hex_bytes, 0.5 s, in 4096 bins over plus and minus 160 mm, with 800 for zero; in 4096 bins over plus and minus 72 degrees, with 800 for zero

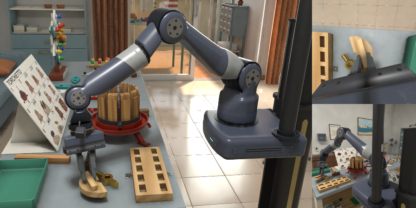R -181 531 835, 15 96 -26, -88 1 -48, 17. Base. Camera 587, 1 35 94, 100 -2 0

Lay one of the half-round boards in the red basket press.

80A74D2447E680886EFDD800800800
